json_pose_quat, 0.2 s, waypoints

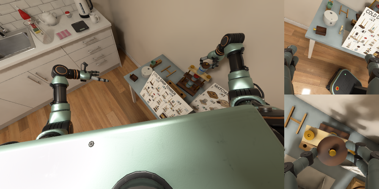R 541 -573 336, 19 -12 -97, -51 -86 0, 49, tips 0 -34 145, 12 33 147, -12 32 146. L 574 216 314, 26 -70 -67, -75 -58 31, 126, tips 0 75 145, 12 -74 147, -12 -74 147. Base. Camera 115 -11 890, 42 -7 -90, -16 -99 0
{"right": {"position": [0.541, -0.573, 0.336], "rotation": [0.032, 0.959, -0.260, 0.108], "gripper": 0.049, "thumb": [0.000, -0.034, 0.145], "index": [0.012, 0.033, 0.147], "middle": [-0.012, 0.032, 0.146]}, "left": {"position": [0.574, 0.216, 0.314], "rotation": [0.298, 0.844, -0.349, 0.278], "gripper": 0.126, "thumb": [0.000, 0.075, 0.145], "index": [0.012, -0.074, 0.147], "middle": [-0.012, -0.074, 0.147]}, "base": [0.000, 0.000, 0.000]}

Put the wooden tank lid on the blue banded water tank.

{"right": {"position": [0.540, -0.574, 0.331], "gripper": 0.035, "thumb": [0.000, -0.018, 0.141], "index": [0.012, 0.021, 0.145], "middle": [-0.012, 0.021, 0.143]}}
